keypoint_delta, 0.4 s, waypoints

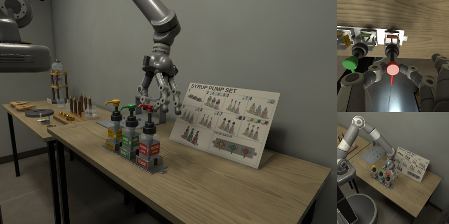R -53 157 759, -15 96 -22, 72 -5 -69, 25, tips 0 -25 175, 30 97 175, 0 23 178, -30 96 176. Base. Camera 381, 1 23 97, 100 -3 0

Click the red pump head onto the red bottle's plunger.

R513511513489488469467490489t500529487i500499501m500456476r500499501 B500500500
